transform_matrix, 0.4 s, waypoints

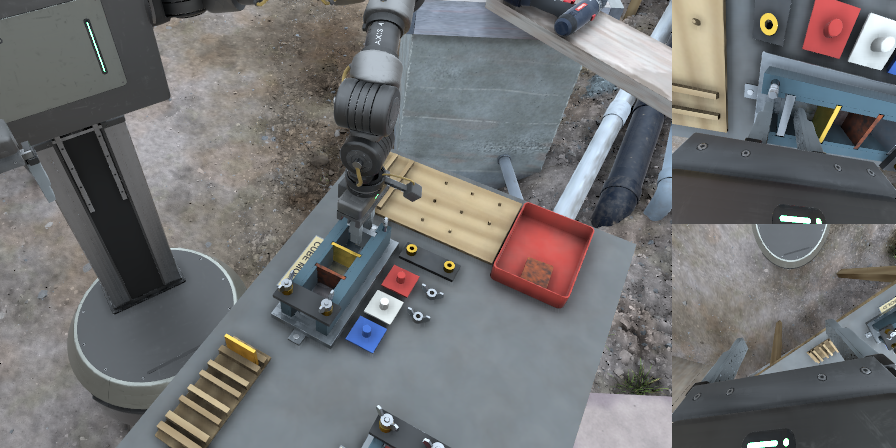R 361 -137 1138, 0 0 -100, 0 100 0, 110. L 490 379 898, 0 -1 -100, 46 -89 1, 30. Base. Camera 1036 -23 1716, -54 35 -76, 53 85 1
right matrix: -1.000 0.000 0.000 0.361 0.000 1.000 0.002 -0.137 0.000 0.002 -1.000 1.138; gripper: 0.110
left matrix: 0.888 0.460 0.001 0.490 0.460 -0.888 -0.007 0.379 -0.003 0.007 -1.000 0.898; gripper: 0.030
base: 0.000 0.000 0.000

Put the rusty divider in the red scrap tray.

left matrix: 0.888 0.460 0.001 0.490 0.460 -0.888 -0.007 0.379 -0.002 0.007 -1.000 0.906
